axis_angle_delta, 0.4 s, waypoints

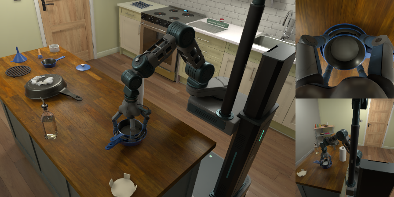R 222 541 60, 0 0 -100, 56 83 0, 115, tips 0 -66 157, 66 0 158, 0 69 158, -68 0 157. Base. Camera -425 1122 818, 57 -60 -56, -70 -71 5

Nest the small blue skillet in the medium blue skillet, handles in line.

position: 0.0 0.0 -0.1; rotation: 1.00 -0.02 0.06 0.3; gripper: 10.1; thumb: 0.0 2.9 -0.3; index: -4.1 0.3 -0.7; middle: -0.4 -4.5 -0.7; ring: 4.5 0.3 -0.7
base: 0.0 0.0 0.0
